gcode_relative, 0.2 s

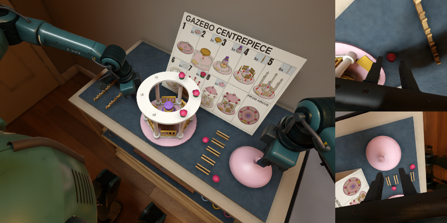R 441 -333 180, 1 0 -100, -100 0 -1, 34. L 459 138 53, 14 -15 -98, 70 71 0, 36. Base. Camera 168 -213 647, 43 30 -85, 57 -82 0

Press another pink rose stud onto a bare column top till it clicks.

T1 G91 G1 X-0.7 Y-0.9 Z-0.7
